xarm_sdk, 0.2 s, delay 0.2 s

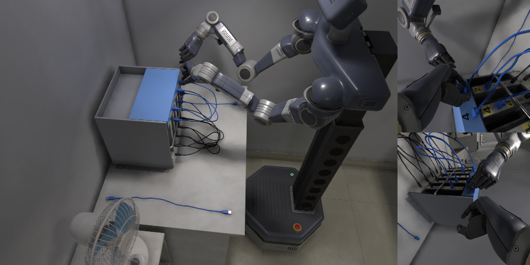R 624 -268 317, 72 4 -69, -1 100 5, 9, tips 16 30 124, 16 64 125, 6 43 75, -10 41 66, -21 39 60. L 599 -119 310, 70 -7 -71, 7 100 -3, 10, tips 15 -30 125, 15 -65 126, 6 -44 70, -10 -41 64, -21 -39 58. Base. Camera 391 948 1234, 8 -63 -77, -99 -11 -2
right.set_servo_cartesian([623.6, -267.7, 317.2, 175.6, 45.9, 177.3])
right.set_gripper_position(77)
right.move_thumb(15.6, 30.0, 124.4)
right.move_index(15.6, 64.1, 125.4)
right.move_middle(6.4, 43.4, 74.5)
right.move_ring(-9.9, 40.6, 66.1)
right.move_little(-21.4, 38.8, 59.7)
left.set_servo_cartesian([598.6, -119.0, 310.3, -177.8, 44.7, 177.3])
left.set_gripper_position(87)
left.move_thumb(15.5, -29.6, 124.6)
left.move_index(15.4, -64.6, 125.7)
left.move_middle(6.0, -44.4, 70.5)
left.move_ring(-9.6, -41.0, 63.6)
left.move_little(-21.5, -39.4, 58.1)
base.move(0.0, 0.0, 0.0)

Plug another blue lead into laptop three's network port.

right.set_servo_cartesian([622.2, -265.3, 318.8, 175.6, 45.9, 177.3])
right.move_thumb(15.8, 30.0, 124.3)
right.move_index(15.4, 64.1, 125.3)
right.move_middle(6.4, 43.3, 74.6)
right.move_little(-21.2, 38.8, 59.8)
left.set_servo_cartesian([569.3, -112.6, 336.5, -177.8, 44.2, 179.8])
left.set_gripper_position(95)
left.move_thumb(15.4, -29.2, 124.6)
left.move_index(15.4, -65.1, 125.7)
left.move_middle(6.2, -44.0, 73.6)
left.move_ring(-9.6, -40.0, 65.6)
left.move_little(-21.4, -39.5, 59.5)
base.move(0.1, 0.0, 0.0)
